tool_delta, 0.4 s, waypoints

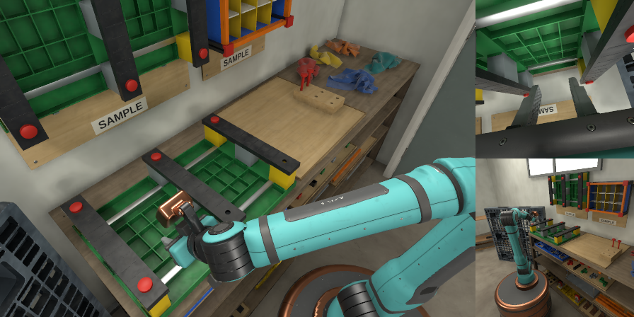R -144 617 375, -59 62 52, -66 0 -75, 43. Camera 788, 0 70 72, 100 -1 0

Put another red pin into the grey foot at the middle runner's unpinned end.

R473320531501498500500
